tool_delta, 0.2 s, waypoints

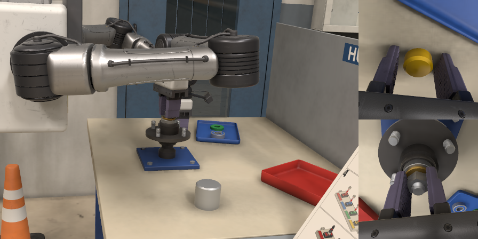R -8 330 1219, 0 100 0, -54 0 84, 23. L 29 458 1504, 0 100 0, 23 0 -97, 48. Base. Camera 471, 2 28 96, 100 -6 0

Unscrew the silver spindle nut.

R499500500500499396477 L501500500 B500500500
